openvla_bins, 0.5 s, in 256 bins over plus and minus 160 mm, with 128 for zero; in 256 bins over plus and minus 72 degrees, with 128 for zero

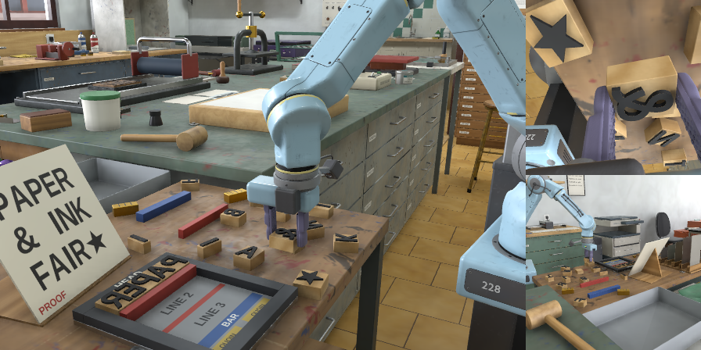R 55 96 777, 5 93 36, -87 -14 47, 41. Base. Camera 388, 0 -95 -30

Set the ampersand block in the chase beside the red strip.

51 144 84 129 127 128 124 128 128 128
